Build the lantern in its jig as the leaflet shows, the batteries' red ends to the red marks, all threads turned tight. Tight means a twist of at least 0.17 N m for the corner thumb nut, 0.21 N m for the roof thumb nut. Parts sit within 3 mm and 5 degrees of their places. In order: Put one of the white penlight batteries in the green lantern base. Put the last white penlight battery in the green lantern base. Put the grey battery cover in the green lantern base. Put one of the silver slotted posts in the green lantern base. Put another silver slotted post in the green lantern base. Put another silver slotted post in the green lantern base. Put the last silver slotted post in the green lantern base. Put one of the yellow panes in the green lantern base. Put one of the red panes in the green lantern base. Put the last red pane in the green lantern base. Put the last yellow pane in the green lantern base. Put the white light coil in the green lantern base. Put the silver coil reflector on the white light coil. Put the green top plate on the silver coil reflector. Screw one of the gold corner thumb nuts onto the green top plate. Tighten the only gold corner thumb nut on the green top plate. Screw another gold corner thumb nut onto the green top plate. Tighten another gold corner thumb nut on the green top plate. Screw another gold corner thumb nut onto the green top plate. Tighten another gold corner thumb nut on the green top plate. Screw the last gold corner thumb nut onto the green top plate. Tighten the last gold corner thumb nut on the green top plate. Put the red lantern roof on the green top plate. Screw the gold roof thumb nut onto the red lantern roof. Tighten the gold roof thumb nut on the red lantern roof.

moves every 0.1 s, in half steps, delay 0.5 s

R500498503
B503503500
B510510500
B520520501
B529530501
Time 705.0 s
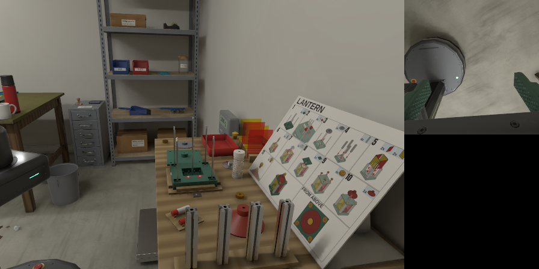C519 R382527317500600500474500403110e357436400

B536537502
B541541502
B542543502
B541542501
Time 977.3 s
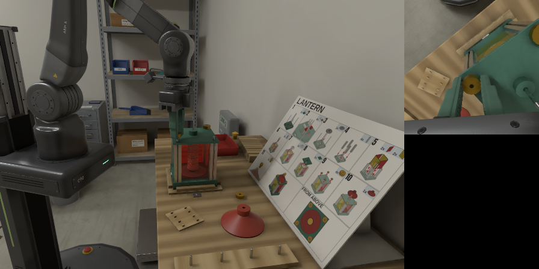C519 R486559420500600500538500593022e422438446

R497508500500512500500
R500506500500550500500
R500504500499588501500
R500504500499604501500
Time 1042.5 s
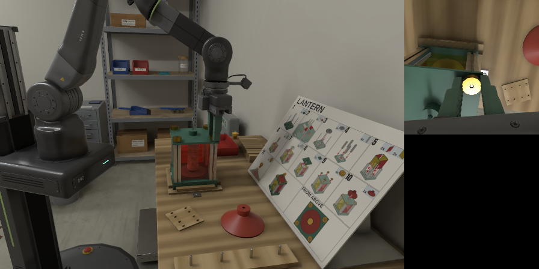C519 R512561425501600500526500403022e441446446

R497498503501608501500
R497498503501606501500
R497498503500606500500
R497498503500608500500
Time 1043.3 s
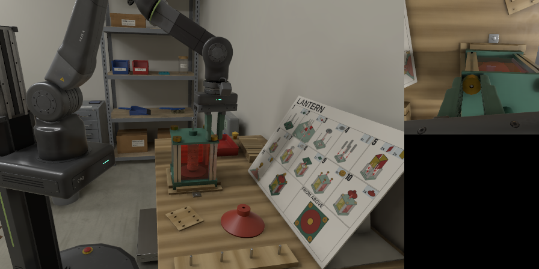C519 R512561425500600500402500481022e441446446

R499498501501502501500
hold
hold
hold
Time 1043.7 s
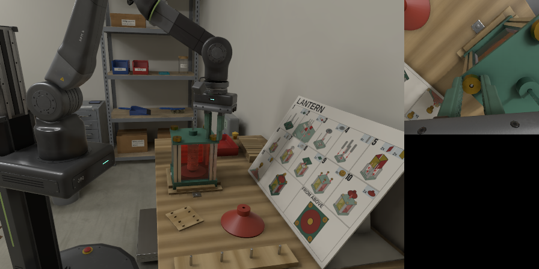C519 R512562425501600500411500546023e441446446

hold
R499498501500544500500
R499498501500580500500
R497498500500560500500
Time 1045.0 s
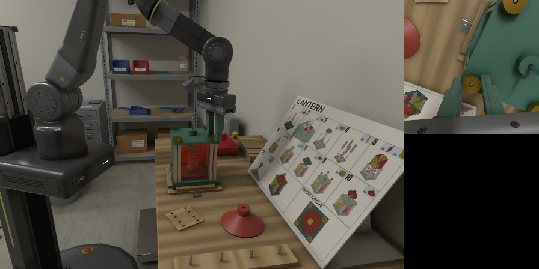C519 R512561425500600500440500580024e441446446

R499498501500502500511
hold
hold
hold
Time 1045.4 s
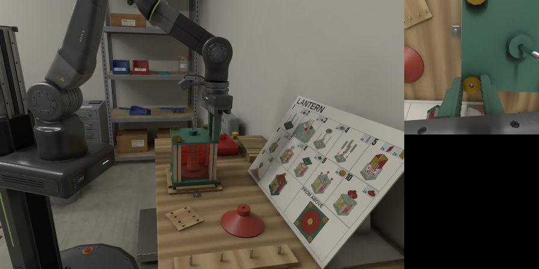C519 R512562425500600500470500595022e441446446

hold
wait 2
R497500500
hold
hold
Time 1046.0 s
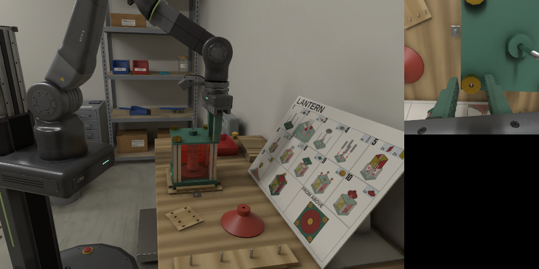C519 R512561425500600500471500596033e441446446

hold
R499476496
R501456490500500500512
R507458476500498500500
R517474458500496500500
R527498433500492500500
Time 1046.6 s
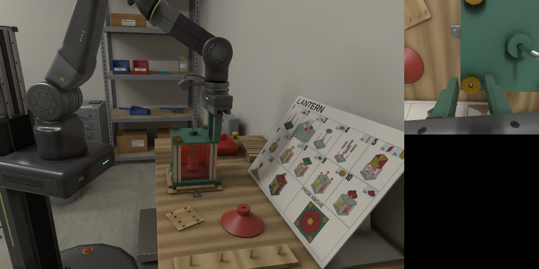C519 R512562425500600500471500596033e441446446

R534520415500490500500
R539530404500490500500
R539532401500490500500
R536532404500490500500
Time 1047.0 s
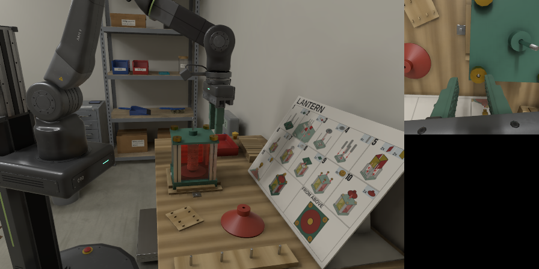C519 R514554420500600500470500595036e440445444

R534534412499492499500
R527544433499494499500
R517558458499494499500
R507568479
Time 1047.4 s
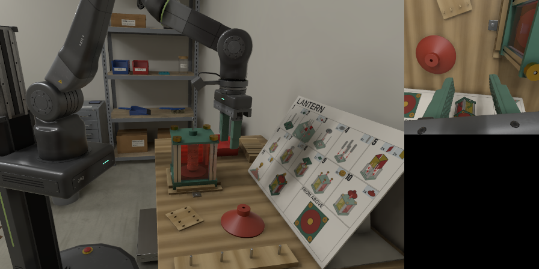C519 R521559402500600500463499593045e448451437

R500572494
R499558501
R500538503
R499516501
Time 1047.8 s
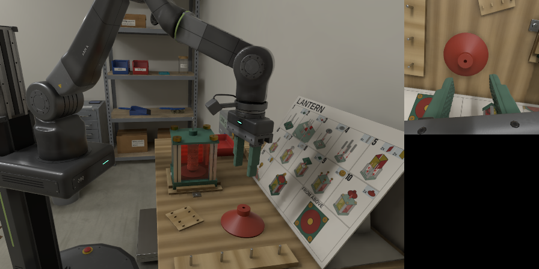C519 R528568385500600501458499591045e459461427

R497504503
hold
hold
hold
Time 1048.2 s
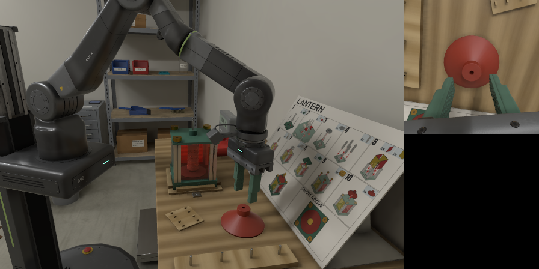C519 R529582383500600500457500590045e465468423

hold
hold
R500498500
hold
hold
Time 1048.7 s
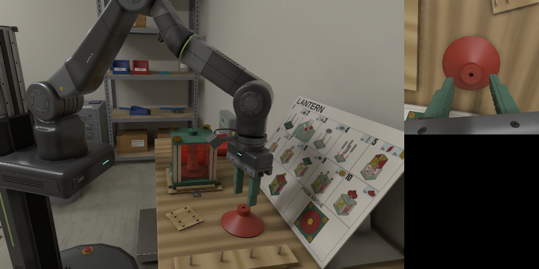C519 R529584383500600500457500590045e466469423

hold
R497518503
R497538503
R499540501
R497532500500500500476
R497518500
R499506501
R499500501
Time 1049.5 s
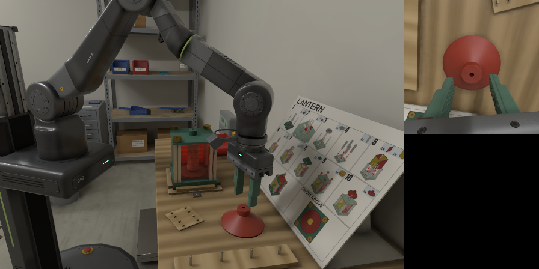C519 R529585383500600500457500590045e467470423

hold
hold
hold
hold
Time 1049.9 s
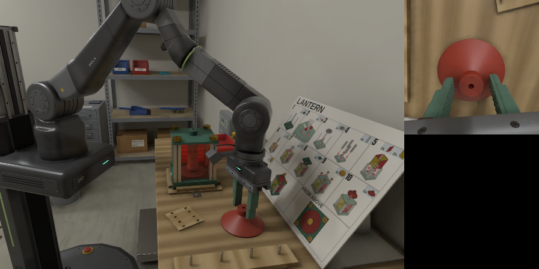C519 R529593383500600500457500590045e469474422

R499472501
R497442503
R494410509500498500500
R489392517500496500500
R480388531501492499500
R468396547503486500500
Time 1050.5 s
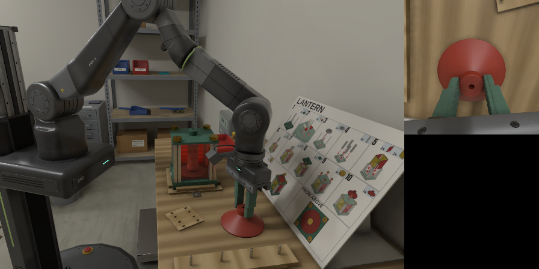C519 R529593383500600500457500590031e469474422

R458408565503482500500
R451420578501478499500
R448430584501476499500
R445436587501476499500
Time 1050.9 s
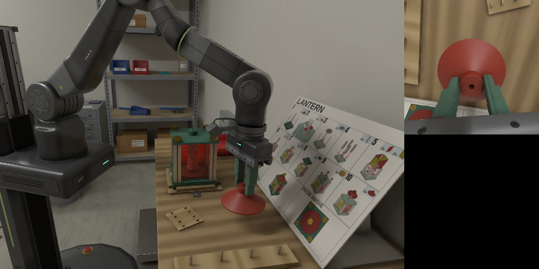C519 R528572386500600500455500589031e458461427

R444438588501474499500
R442438589503474500500
R445440587503476500500
R449442582501476499500
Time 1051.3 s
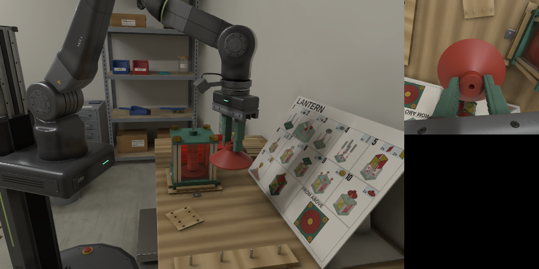C519 R520555398501600501444500583031e447451434

R456452569501480499500
R465466552503484500500
R478496534503490500500
R489524520
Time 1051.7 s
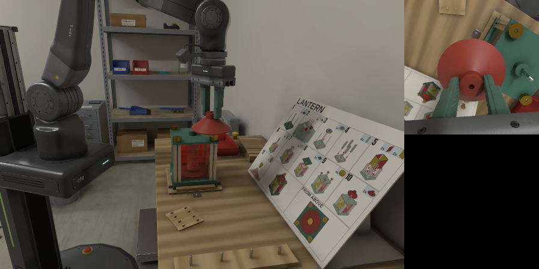C519 R508541418502600502429500571031e428440444

R496536507500498500500
R499534501
R499520499
hold
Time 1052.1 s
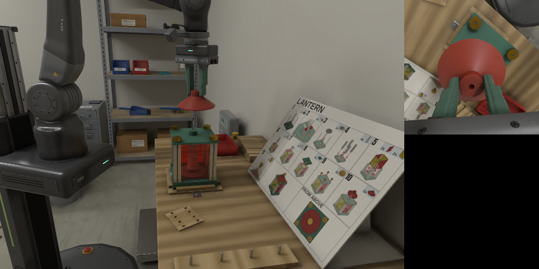C519 R498531433503600504419500559031e414435449

hold
hold
R499498501
hold
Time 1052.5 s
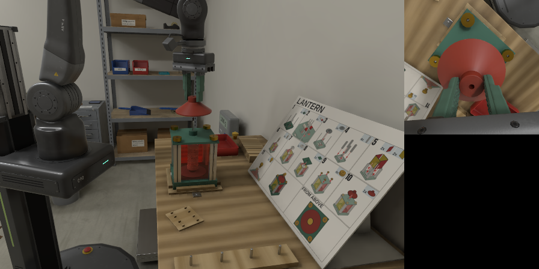C519 R497537435502600504418500557031e415436450

hold
hold
R499514499
R499528499
R499532499
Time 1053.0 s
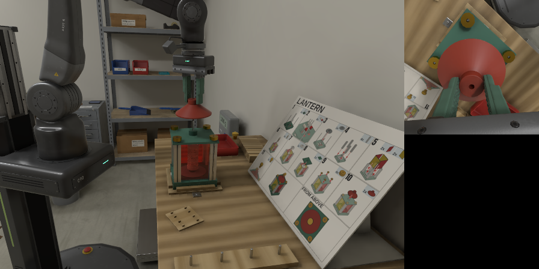C519 R497538435503600504418500557031e415436450

R499528499
R496522499
R496518499
R499518499
R499518499
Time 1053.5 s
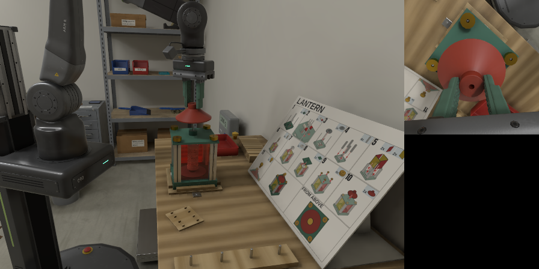C519 R497542435502600504418500557031e417436450

hold
hold
hold
R499512499496500501500
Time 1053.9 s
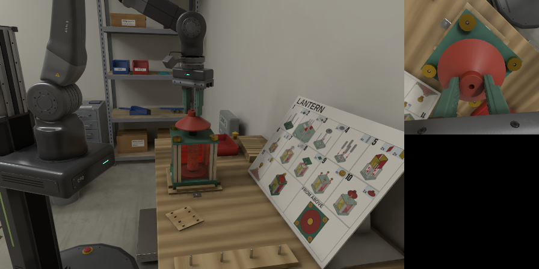C519 R496547435503600504418500557031e419437450

R499524501493500504500
R499524501494500506500
R499516501497500503510
R500508500
hold
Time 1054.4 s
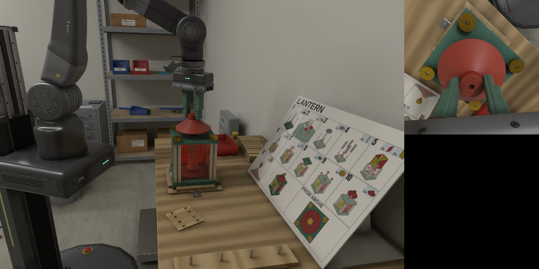C519 R497549435503600504418500557031e421437450

hold
hold
R497500500
hold
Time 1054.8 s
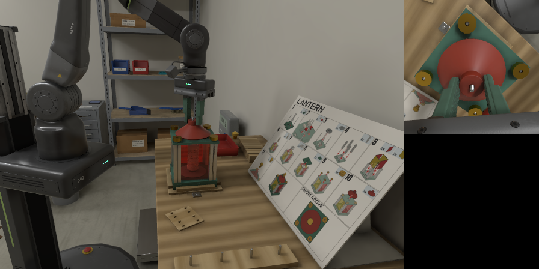C519 R497554435500600500418499557031e425439451

hold
hold
R500474503501496499500
R503452511501492499503
R510456527500478500500
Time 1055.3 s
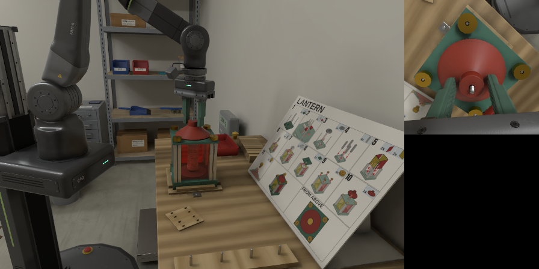C519 R497554435500600500418500557041e425439451

R520474548500460500500
R534502573500440500500
R543524593500422500500
R547534603500414500500
R547536606500412500500
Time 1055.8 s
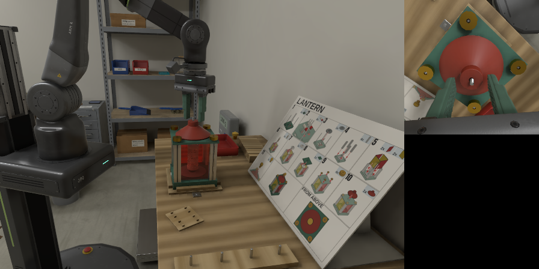C519 R497548437500600501415500553041e422438451

R546536607501410499500
R547536606501410499500
R549534607501412499500
R549536607501412499500
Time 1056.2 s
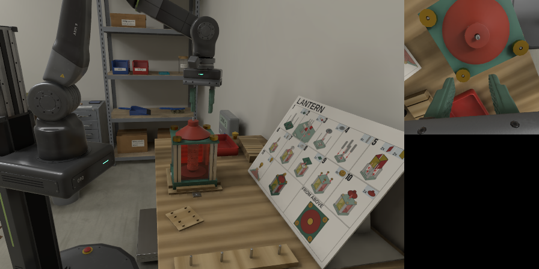C519 R504549452500600501401500514044e427440456

R547536606501410499500
R547534606501410499500
R547534606503412500500
R549536604503412500500
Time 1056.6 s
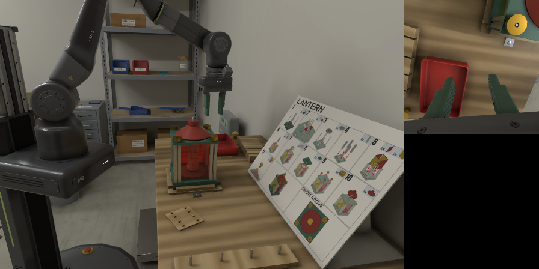C519 R515557475499600500415499448044e439446467

R547536603501410499500
R546534604501412499500
R541530595501418499500
R536530580501430499500
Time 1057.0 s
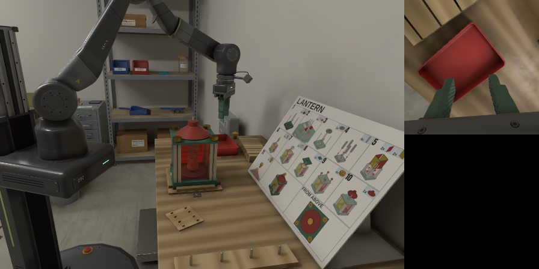C519 R526565499500600499467499406044e450457480

R524534555501452499500
R514542531501472499500
R504540513501486499500
R500534503
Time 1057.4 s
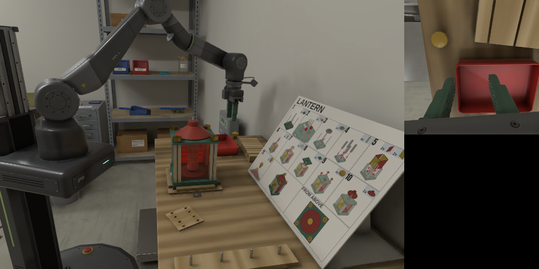C519 R537573523499600500533500406044e460472494

R499520499
hold
hold
hold
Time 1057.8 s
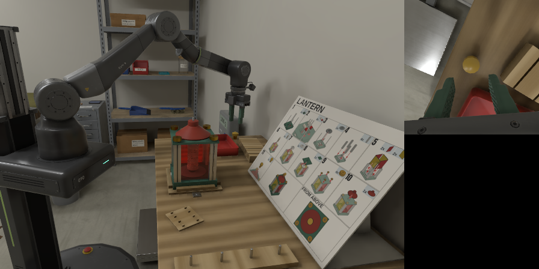C519 R543583537500600500568500427044e466486503

hold
hold
R497498497
hold
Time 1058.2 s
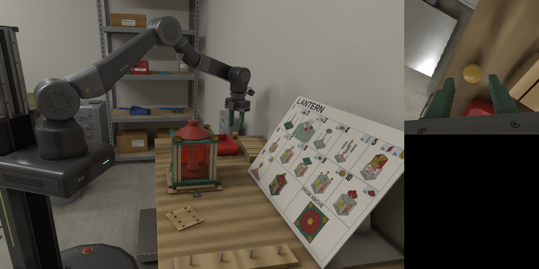C519 R543587537500600500568500427044e467487503

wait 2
R497520497
R497540497500502500500
R499546499
R499536499500500500476
R499520499
R499508499
R499500499
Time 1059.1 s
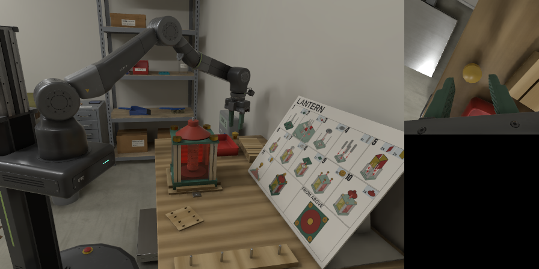C519 R543589536500600500568500427044e467488504

hold
hold
hold
hold
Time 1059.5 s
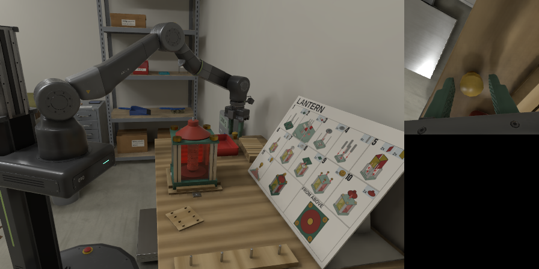C519 R543597536500600500568500427044e469492505

R494474494500498500500
R490448484500492500500
R480436463500478500500
R470440439500464500500
R461442420500452500500
R454444407500444500500
R450444403500442500500
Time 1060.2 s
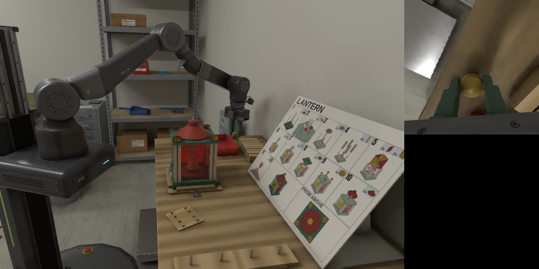C519 R543596536499600500568500427028e469491504

R450442403499440499500
R451444404497440500500
R451444404499440501500
R450444403499440501500
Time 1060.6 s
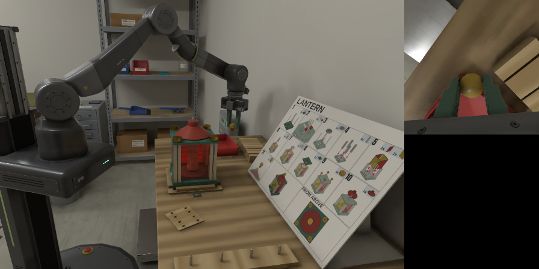C519 R537583524500600500585500447028e463476496

R450444403500440500500
R451444404500442500500
R453444403499442501500
R451444404499440501500
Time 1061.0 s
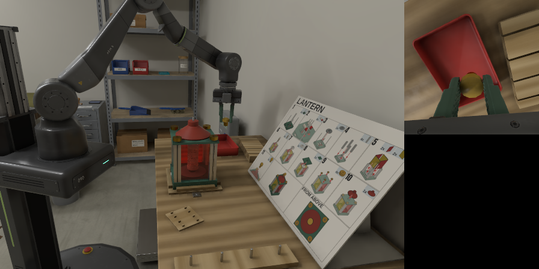C519 R527571503500600500599500490028e453459483

R451444404500440500500
R450444403500440500500
R453444403499440501500
R454446407497442500500
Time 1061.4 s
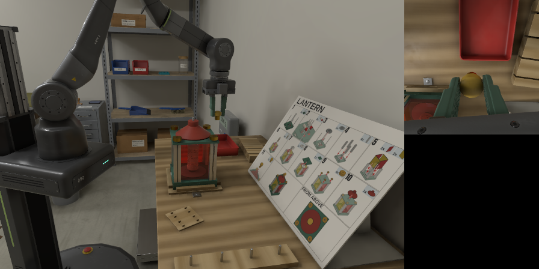C519 R517559481500600500594499534028e441448470

R456450411499444499500
R461456425500454500500
R470470442499464501500
R483500463499476501500
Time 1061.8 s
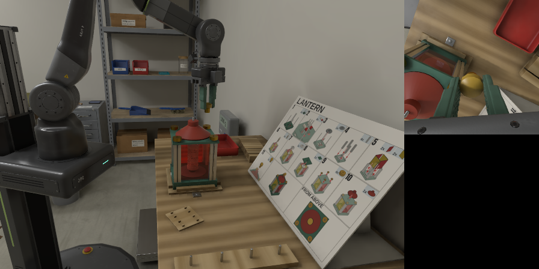C519 R506547460500600501569499572028e427440459

R491524480500488500500
R497536492500494500500
R499534499
R500520500
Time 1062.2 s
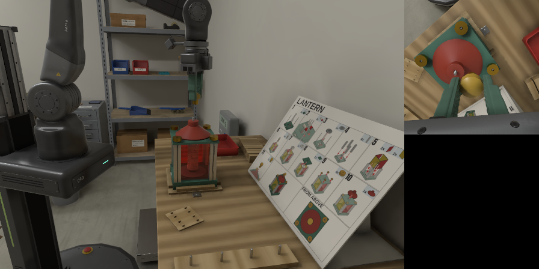C519 R497536441500600500535499594028e415436452

hold
hold
R497498500
hold
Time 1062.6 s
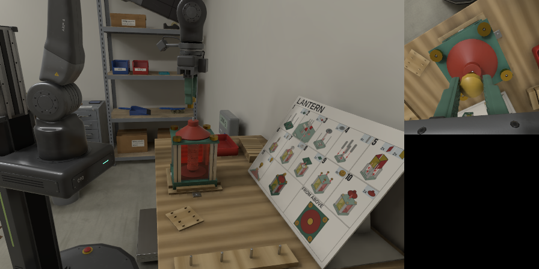C519 R494539436500600500523500597028e415436451

hold
hold
hold
R499500501
hold
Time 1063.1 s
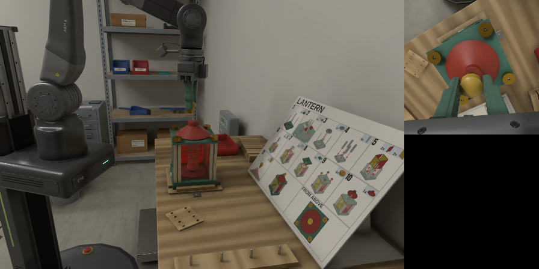C519 R495542436500600500523500597028e416436451

hold
hold
R507508499
R514518497
R511520497
R503514500
R497506500
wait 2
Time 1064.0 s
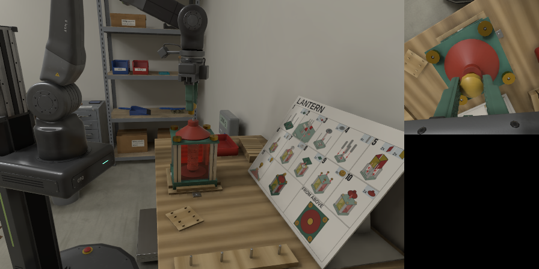C519 R496543436500600500523500597028e417436451

hold
R499502501500502500500
R499506501500512500500
R499504499500550500500
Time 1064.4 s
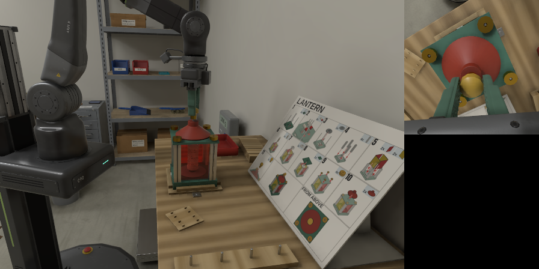C519 R497546435500600500523500597028e420437451

R499500501500588500500
R499500501500604500500
R500500500500608500500
R500500500500610500500
R500500500500608500500
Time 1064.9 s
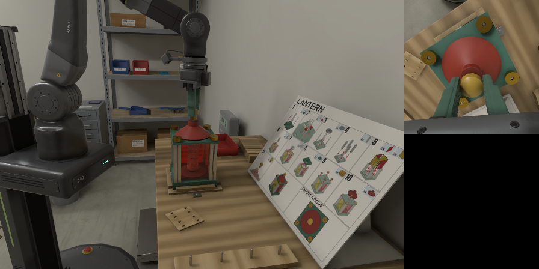C519 R497547435500600500532500595029e421437451

R499500501500608500500
R499500501499610499500
R500500500500610500500
R500500500500608500500
